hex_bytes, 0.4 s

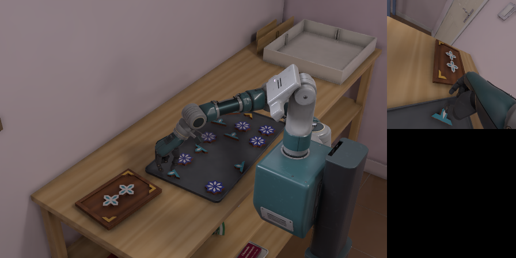R -96 1187 1443, -2 100 3, -94 -1 -34, 13, tips 15 27 124, 15 66 125, 6 43 74, -10 40 66, -22 39 59. Base. Camera 2091, 0 58 82, 100 0 0

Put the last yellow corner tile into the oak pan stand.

63351380481D77DDB3DF6800800800800800800800800800800800800800800800800800800
